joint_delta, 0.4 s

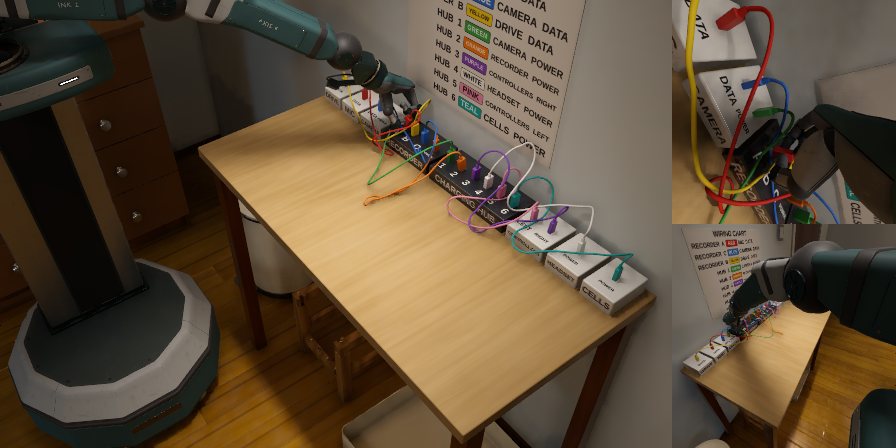R joints -65 87 35 14 -44, 409 718 52, 48 4 -88, -15 99 -3, 0, tips 18 35 106, 19 55 107, 6 43 70. Torso joints 699. Base. Camera 1348 -63 897, -62 38 -68, 56 83 -5

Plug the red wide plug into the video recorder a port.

R500501499500500501t500502499i500498499m500500496
